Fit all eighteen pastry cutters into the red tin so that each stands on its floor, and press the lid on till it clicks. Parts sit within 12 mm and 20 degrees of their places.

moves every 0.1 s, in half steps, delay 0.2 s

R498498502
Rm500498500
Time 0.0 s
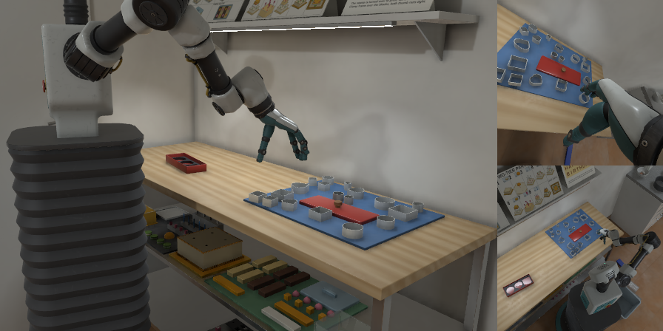C514 R523570555500600500593500536096t515488623i521606624m504606625r487607622l472604602e457476495

Ri498500500m500481499r500489501l500498501
Ri496500500m500456485r500458494l502476507
Ri495500500m502444462r502436467l506446496
Rm502457456r503448447l507438468
Ri498500500m502481468r502476454l504461454
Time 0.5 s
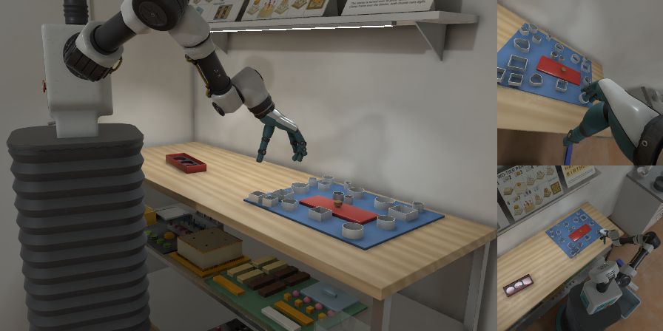C514 R523570555500600500593500536081t515488623i518606624m504563611r488565615l474579609e457476495

Rm501495486r501496475l502487462
Rm500499493r500500493l500501484
Rm500500495l501500495
Rr500500498
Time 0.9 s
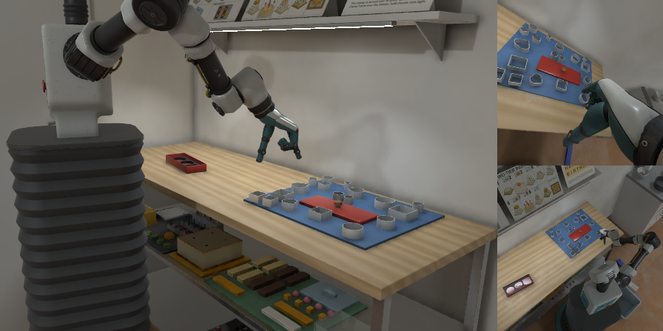C514 R523570555500600500593500536072t515488623i516605624m506543577r490540568l478539562e457476495

R500496500l501500498
R501494496498502498500
R502494490499502496500l500500499
R500494486499502494500
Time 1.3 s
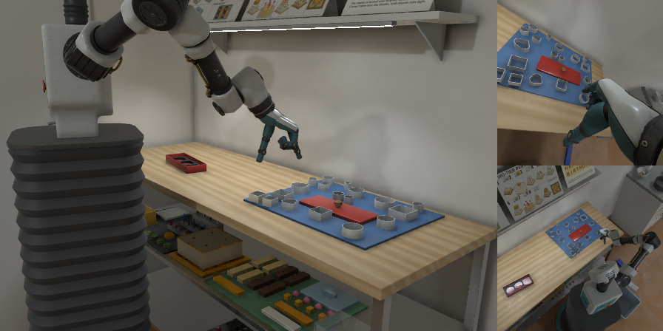C514 R524570554500600500593500536072t515488623i516605624m506544574r490540566l479539560e457476495

R501494480499504494500
R502494476499506494500
R503496472499506492500
R503496470499506492500
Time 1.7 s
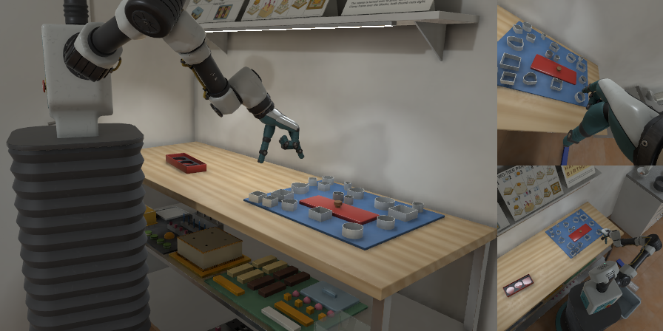C514 R525569550505600499594496533072t515488623i516605624m506544574r490540566l479539560e453481489

R501496470497508491500
R499498467497508491500
R497500467497508491500
R495504469497510491500
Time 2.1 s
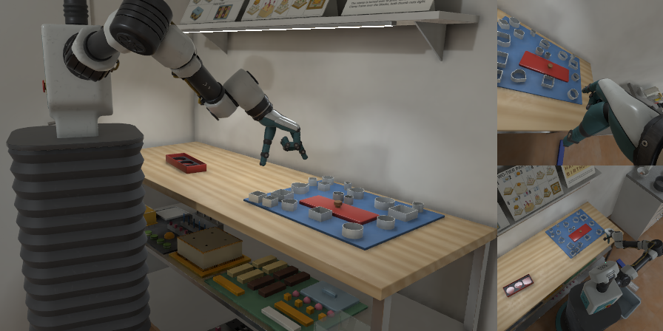C514 R526569542511599498595490528072t515488623i516605624m506544574r490540566l479539560e447491481

R495506471497510493500
R493508472497510493500
R490512476499510496500
R487514482498510498500
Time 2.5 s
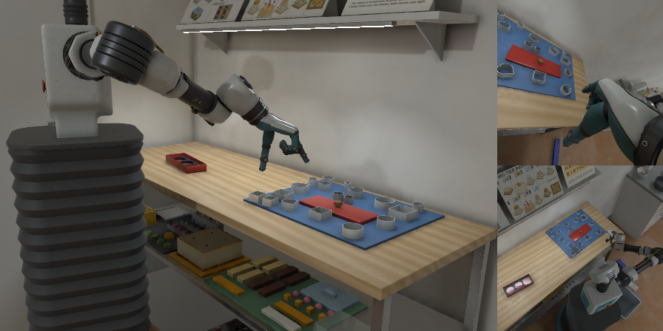C514 R525571536516599496597486522072t515488623i516605624m506544574r490540566l479539560e439507475

R484516487498510498500
R483518493498510500500e466596508
R482520499500510502500e471590515
R481522503500508502500e474588524
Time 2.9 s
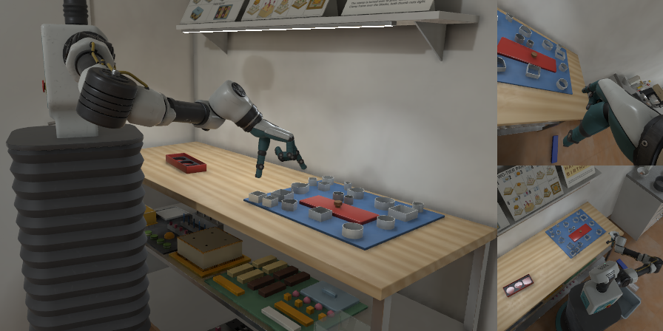C514 R522575532516598494598485515072t515488623i516605624m506544574r490540566l479539560e431528475

R480522509499506504500e474592532
R479520515501506506500
R480520521501504506500
R479520527501502506500
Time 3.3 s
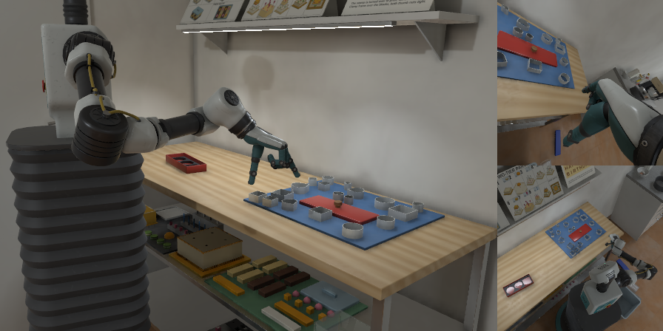C514 R517579533513599494599488510072t515488623i516605624m506544574r490540566l479539560e426547481

R479518531503502507500
R480514531503500507500
R480512531503500509500
R480510531503500509500
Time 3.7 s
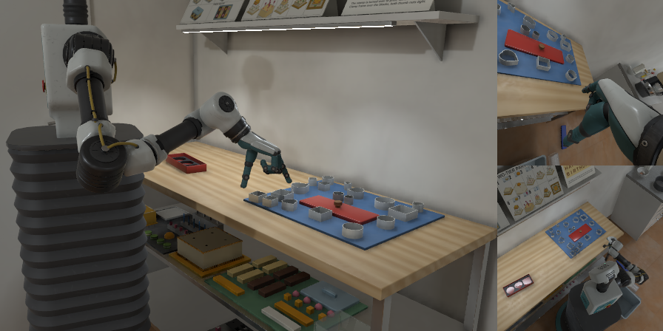C514 R513584538509600495599492509072t515488623i516605624m506544574r490540566l479539560e423563493

R482508533505498507500
R484506532503498507500
R487504528503498505500
R490502525503498505500
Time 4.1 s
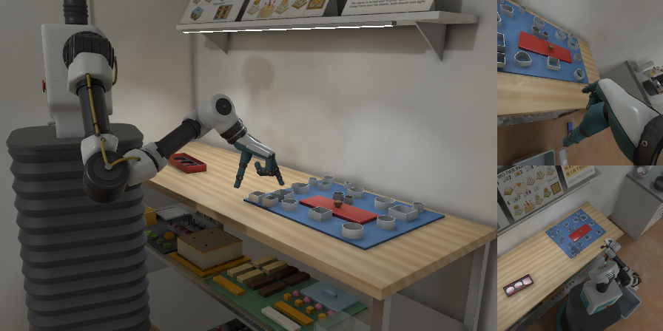C514 R509586544503600498600497509072t515488623i516605624m506544574r490540566l479539560e422572503

R490500521501498504500
R493500517502498502500
R496500511502498502500
hold
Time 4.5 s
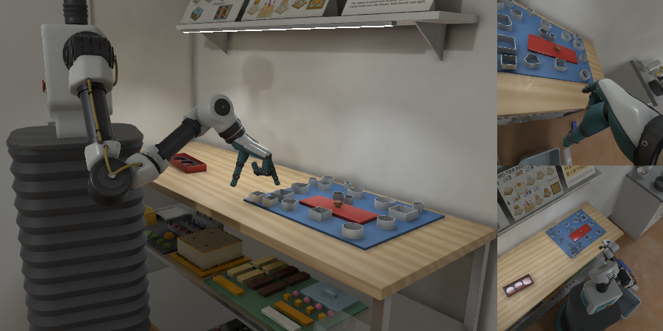C514 R507587548501600500599499511072t515488623i516605624m506544574r490540566l479539560e421576510

hold
hold
hold
hold
R499496506
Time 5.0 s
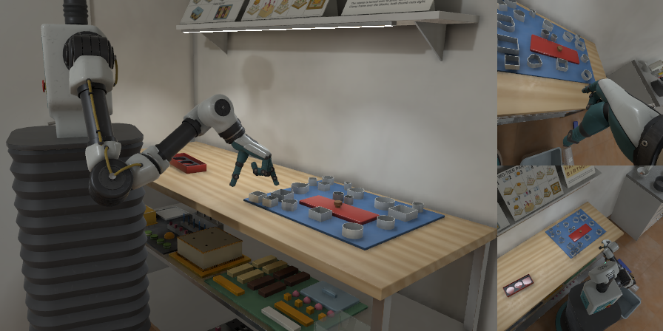C514 R507587549500600500599500511072t515488623i516605624m506544574r490540566l479539560e421576510

hold
hold
R499496504
hold
Rt500501500i500499500
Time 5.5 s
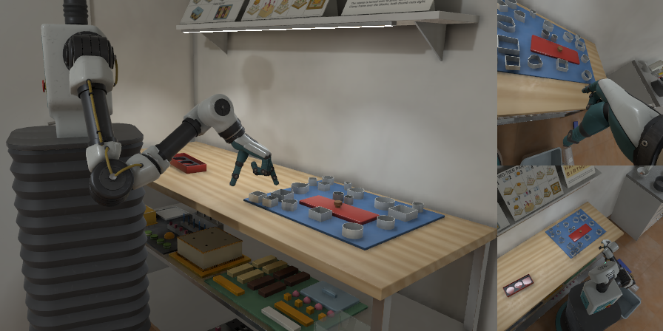C514 R507587549500600500599500511072t515488623i516605624m506544574r490540566l479539560e422577511

R490510496t500512501i499489501
R477530490500496500500
R459558479500494500500t500515501i500485501
R443584468500492500500t500513500i500486500
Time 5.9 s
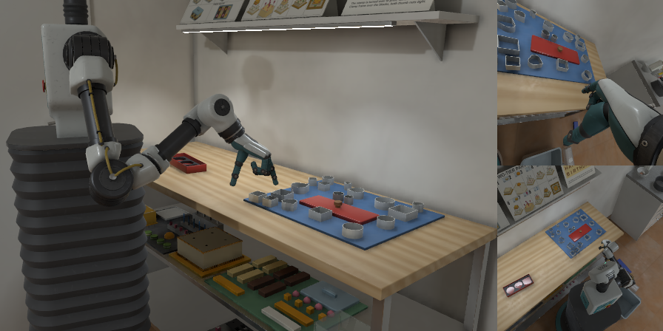C514 R505588548500600500599500511062t515494624i515599625m506544574r490540566l479539560e418575507

R441584468500490500500t500514500i500487500
R451566476500492500500t500508500i500493500
R471540489t500513499i501489499m500500499r500501499l500500499
R490518498500498500500t500503500i500496500m501500500r500501500l501500500
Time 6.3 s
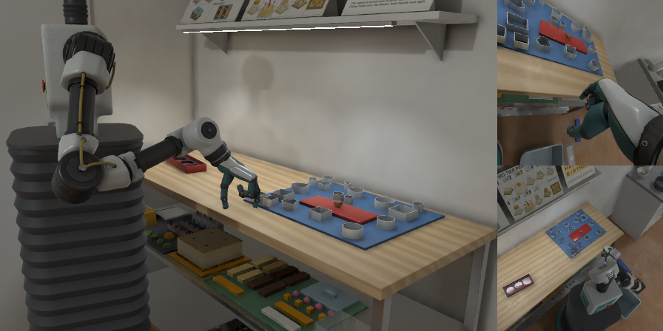C514 R495604542500600500598500518037t515511624i515582625m506544574r490540566l479539560e403566492

Rt500503500m501500500
Rt501509499i501490499m500500499r500500499l500500499
Rt501522496i502477495m500500497r500500497l500500498
Rt500499500i500502500m499500500r500500501l500500501
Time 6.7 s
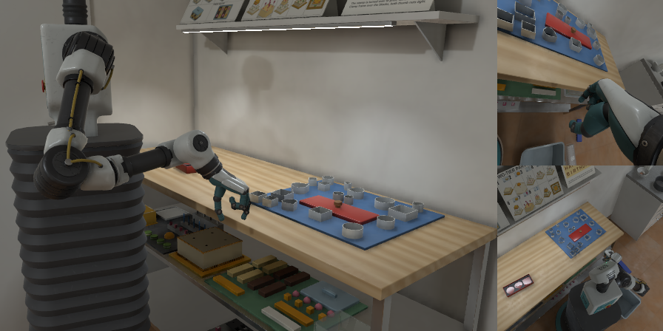C514 R492608541500600500598500519027t515518624i515575625m507544574r490541566l479539559e402565491

Rl500500501
Rt499486502r500500502
Rm500500501 B501499506
B502496517
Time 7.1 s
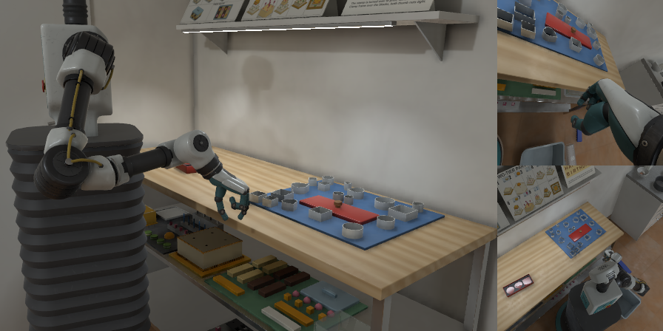C514 R492608540500600500598500519024t515520624i515574625m506544574r490540566l479539560e402565491

B503493530
B504490542
B505487553
R502498502 B506485562
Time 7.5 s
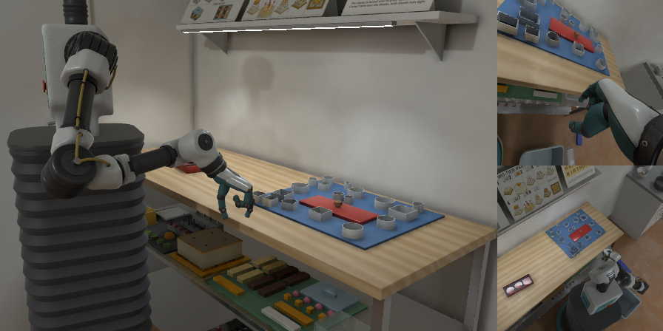C514 R497608546500600500597500525029t515516624i515577625m506544574r490540566l478539560e412565491

B507484568
B508483573
B508483576
B508483575
